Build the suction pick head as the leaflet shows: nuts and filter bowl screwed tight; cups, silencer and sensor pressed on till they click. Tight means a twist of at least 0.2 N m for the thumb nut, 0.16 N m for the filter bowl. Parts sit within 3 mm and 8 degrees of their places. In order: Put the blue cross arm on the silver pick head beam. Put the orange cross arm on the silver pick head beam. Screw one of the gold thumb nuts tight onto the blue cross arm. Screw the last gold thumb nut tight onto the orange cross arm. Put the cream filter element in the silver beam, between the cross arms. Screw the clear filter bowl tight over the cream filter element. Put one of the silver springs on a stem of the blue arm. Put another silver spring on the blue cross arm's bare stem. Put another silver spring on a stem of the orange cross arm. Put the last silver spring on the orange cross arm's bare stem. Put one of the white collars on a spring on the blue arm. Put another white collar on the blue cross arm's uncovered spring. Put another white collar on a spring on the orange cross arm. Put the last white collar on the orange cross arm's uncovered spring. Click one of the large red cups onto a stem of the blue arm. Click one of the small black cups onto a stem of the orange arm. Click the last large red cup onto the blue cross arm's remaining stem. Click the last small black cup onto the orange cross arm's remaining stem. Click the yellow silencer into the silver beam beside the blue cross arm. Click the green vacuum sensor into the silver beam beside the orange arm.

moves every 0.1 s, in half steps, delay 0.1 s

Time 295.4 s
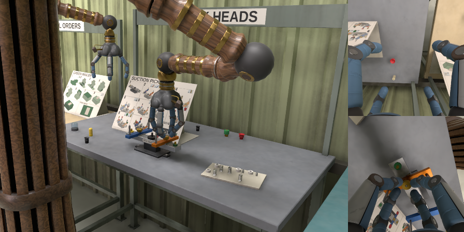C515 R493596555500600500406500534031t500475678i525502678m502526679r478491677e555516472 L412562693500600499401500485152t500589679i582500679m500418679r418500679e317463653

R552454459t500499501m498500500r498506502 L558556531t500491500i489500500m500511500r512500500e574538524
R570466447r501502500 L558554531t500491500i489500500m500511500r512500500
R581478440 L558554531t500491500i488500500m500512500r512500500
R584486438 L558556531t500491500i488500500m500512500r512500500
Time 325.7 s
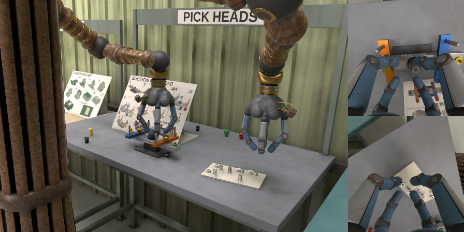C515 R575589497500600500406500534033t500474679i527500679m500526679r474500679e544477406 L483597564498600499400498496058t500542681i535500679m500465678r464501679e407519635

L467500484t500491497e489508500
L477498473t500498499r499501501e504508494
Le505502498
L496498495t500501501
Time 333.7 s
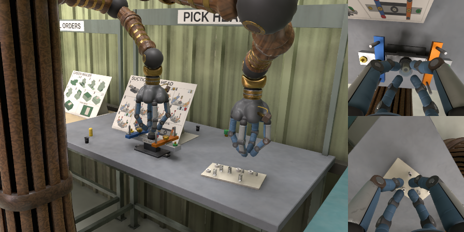C515 R560596498500600500419500559022t500479679i521500679m500520678r479500678e539488403 L477592567500600500598500522036t500527679i525495679m498472679r471501678e426468643

R489560500 L449474567500484500500t500503500i505504500r499499501
R494542501 L439482580500482500500r501499501e416472548
R496520502t500500499 L434484584498480501500e409468547
L435486586500480500500i500501500r501500500e408472539
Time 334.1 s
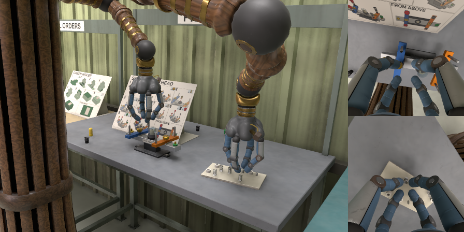C515 R559608498500600500421500561024t500478679i522500679m500521679r479500679e539494405 L467587583500600500594500534042t500531679i531499678m500470679r469500679e407461653

R498498496 L435488586500480500500e405472533
R498498496 L436488583500480500500e404468530
L435488586501480502500
L435490586501480502500
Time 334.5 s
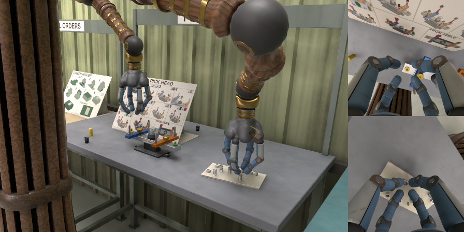C515 R559608498500600500421500561024t500478678i522500679m500521679r479500679e538493405 L453584602501600500588499548042t500531679i531500678m500470679r470500679e385454660

L435494586500478500500
L435492586500478500500
L435494586501480502500e415472501
L435494586501480502500e420470496
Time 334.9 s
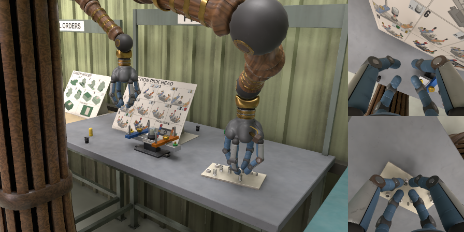C515 R559608498500600500421500561024t500478678i522500679m500521679r479500679e538494405 L439582621500600500579500562042t500531679i531500678m500470679r470500679e363448662

L437494585500478500500e422472493
L438494587500478500500e428476490
L441498590500478500500e436484489
L445498592502478499500
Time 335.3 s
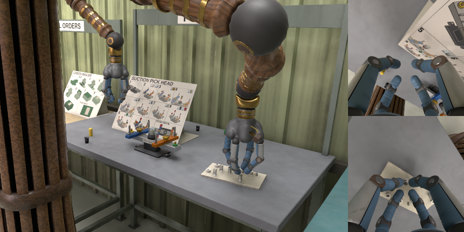C515 R559608498500600500421500561024t500478678i522500679m500521679r479500679e538494405 L425581641500600499567500574042t500531679i531500678m500470679r470500679e346443660

L453502595502478499500e434518490
L459504599501480502500e435536492
L469506602500480500500e463532495
L479508601502478499500
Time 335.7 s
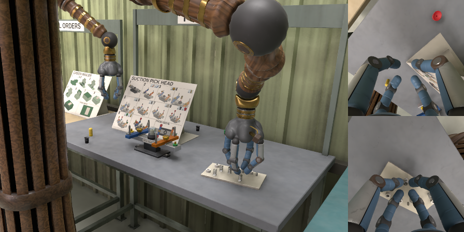C515 R559608498500600500421500561024t500478678i522500679m500521679r479500679e538494405 L415582663500600499554501584042t500531679i531500678m500470679r470500679e333447658

L508512597503478501500
L531516589503478501500e539536513
L546516574502478499500e553538516
L550512559502482499500e557534514
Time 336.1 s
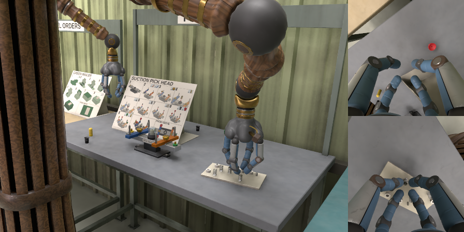C515 R559608498500600500421500561024t500478678i522500679m500521679r479500679e538494405 L417585682500600499541501591042t500531679i531500678m500470679r470500679e336453659

L540512541503486501500e553528511
L527514525503490501500e538524507
L512506512
hold
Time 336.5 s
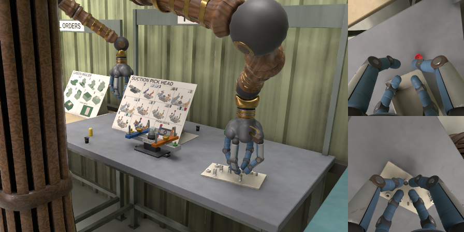C515 R559608498500600500421500561024t500478678i522500679m500521679r479500679e538494405 L427588693499600499529501596042t500531679i531500678m500470679r470500679e346459661

hold
hold
hold
hold
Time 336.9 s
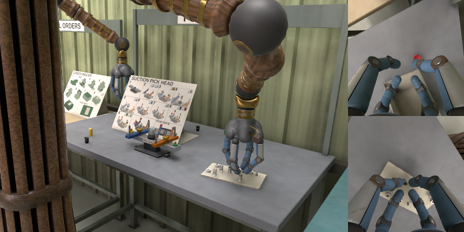C515 R559608498500600500421500561024t500478678i522500679m500521679r479500679e538494405 L427588693500600500530500596042t500531679i531500678m500470679r470500679e346459661

L499500498
R500500500
L499498498
hold
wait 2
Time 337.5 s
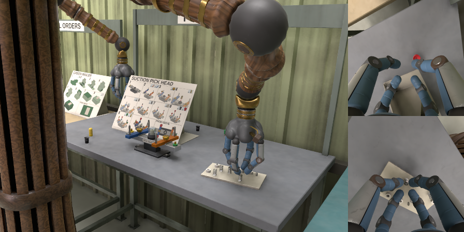C515 R559609498500600500421500561024t500478678i522500679m500521679r479500679e538494405 L427588693500600500530500596042t500531679i531500678m500470679r470500679e346459661

R497508499
R497518499
R497520499
R499518498
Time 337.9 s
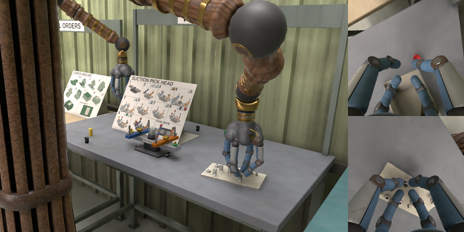C515 R559612498500600500421500561024t500478678i522500679m500521679r479500679e538496406 L427588693500600500530500596042t500531679i531500678m500470679r470500679e346459661

R499514498
R497510499
hold
hold
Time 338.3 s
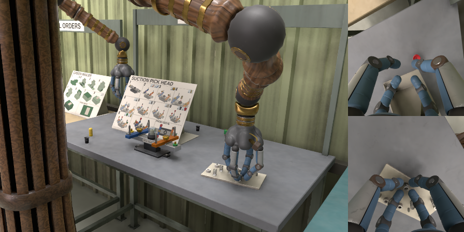C515 R559615498500600500421500561024t500478678i522500679m500521679r479500679e538497407 L427588693500600500530500596042t500531679i531500678m500470679r470500679e346459661

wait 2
Rt500502500i497500500m500497500r502500500
Rt500504500i495500500m500494500r504500500
Rr505500500
Rt500504500i495500500m500494499r505500500
Rt500504500i495500500m500494499r505500500
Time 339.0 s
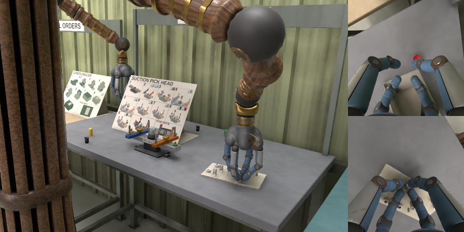C515 R559615498500600500421500561015t500482678i518500679m500517679r482500679e538497407 L427588693500600500530500596042t500531679i531500678m500470679r470500679e346459661

Rt500504500i495500500m500494500r505500500
Rt500499500i494500500m500499500r505500500
Rt500502499i496500498m500496498r503500498
Rt500504498i493500496m500493495r506499496
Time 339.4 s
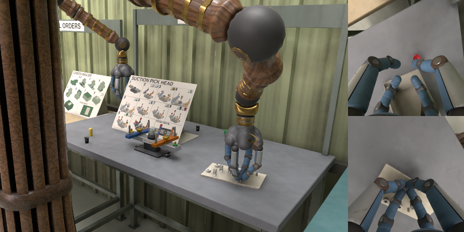C515 R559614498500600500421500561011t500483679i514500680m500514680r485500680e538497406 L427588693500600500530500596042t500531679i531500678m500470679r470500679e346459661

hold
R497496499t500504498i494500496
R497478499m500495497
R498458501
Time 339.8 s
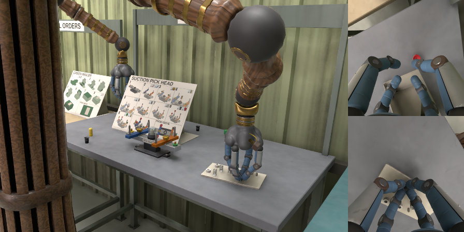C515 R559614498500600500421500561009t500485679i514500679m500513679r486500679e538496406 L427588693500600500530500596042t500531679i531500678m500470679r470500679e346459661

R494438505
R486424513
R472420526
R457422541
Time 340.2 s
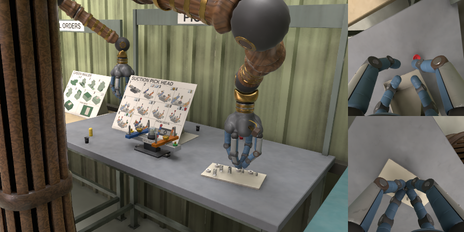C515 R557599500500600500421500561009t500485679i514500679m500513678r486500679e540489405 L427588692500600500530500596042t500531679i531500678m500470679r470500679e346459661

R444432556
R435448566
R430462573
R427472576
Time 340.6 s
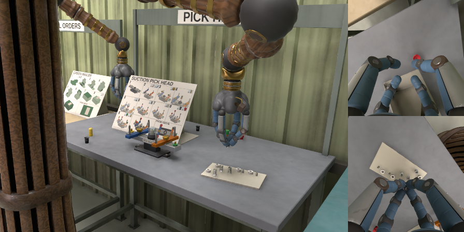C515 R544586513501600500421500561009t500485679i514500679m500513678r486500679e547489414 L427588693500600500529500596042t500531679i531500678m500470679r470500679e346459661

R426480575
R426486575
R424490575
R424494575
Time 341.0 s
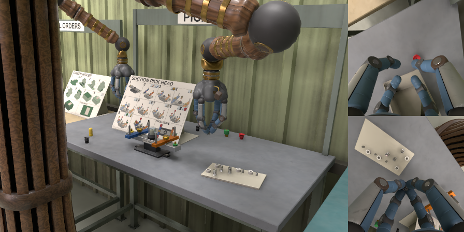C515 R528582530500600500421500561009t500485679i514500679m500513678r486500679e555497433 L427588693499600500530500596042t500531679i531500678m500470679r470500679e346459661

R424496575
R424498575
R424500575
R426498575i494502497m499495498
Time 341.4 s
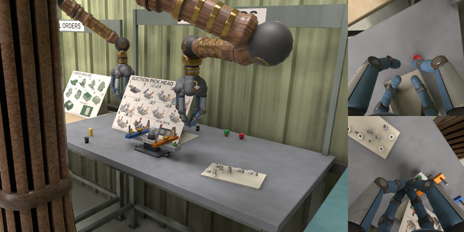C515 R512581548500600500421500561009t500485679i514500679m500513678r486500679e558507458 L427588693500600500530500596042t500531679i531500678m500470679r470500679e346459661

R426498575
R426500575
R425502573
R425502573
